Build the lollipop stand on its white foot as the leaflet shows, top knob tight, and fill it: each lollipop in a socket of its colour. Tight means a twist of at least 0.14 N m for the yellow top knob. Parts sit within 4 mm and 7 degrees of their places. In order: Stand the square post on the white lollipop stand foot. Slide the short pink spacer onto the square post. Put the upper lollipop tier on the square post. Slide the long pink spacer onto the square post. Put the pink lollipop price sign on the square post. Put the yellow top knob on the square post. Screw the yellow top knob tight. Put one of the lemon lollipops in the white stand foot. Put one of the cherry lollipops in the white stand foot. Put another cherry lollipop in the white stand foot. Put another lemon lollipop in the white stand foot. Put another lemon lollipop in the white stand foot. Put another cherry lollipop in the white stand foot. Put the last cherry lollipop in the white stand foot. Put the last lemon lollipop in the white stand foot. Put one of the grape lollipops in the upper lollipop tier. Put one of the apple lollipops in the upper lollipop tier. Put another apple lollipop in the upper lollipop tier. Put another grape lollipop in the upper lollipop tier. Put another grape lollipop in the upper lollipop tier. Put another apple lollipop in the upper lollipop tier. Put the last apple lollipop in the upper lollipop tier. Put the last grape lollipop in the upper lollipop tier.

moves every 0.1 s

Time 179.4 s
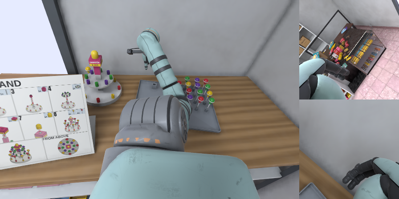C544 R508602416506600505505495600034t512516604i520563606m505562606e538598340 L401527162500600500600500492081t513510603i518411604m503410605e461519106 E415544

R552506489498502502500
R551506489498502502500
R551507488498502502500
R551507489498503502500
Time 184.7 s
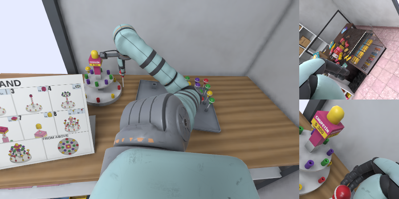C544 R477592385500600498479502598020t512522604i520555606m506555606e543587345 L401527162500600500600500492081t513510603i518411604m503410605e461519106 E415544

R447486491499493501500e467477527
R447486494499493501500e463477525
R447485497499493501500e460479521
R448486502499493501500
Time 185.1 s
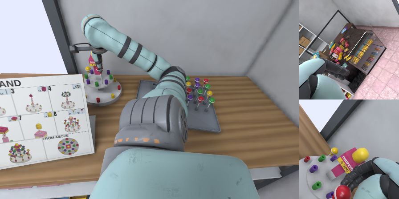C544 R453587382501600497469504595020t512522604i520555606m506555606e527576356 L401527162500600500600500492081t513510603i518411604m503410605e462519106 E415544

R450486511499493501500
R453488520500493501500
R457495528500493502500e459498504
R463505532500494502500e461507500
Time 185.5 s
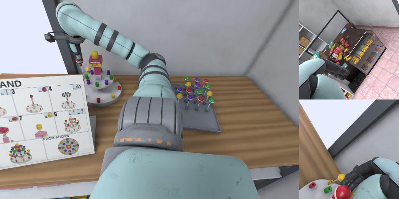C544 R432584390502600495459505591020t512522604i520555606m506555606e508569361 L401527162500600500600500492081t513510603i518411604m503410605e462519106 E415544

R472522527500494502500
R480537519501494502500
R489541511501495502500
R496538504501496501500
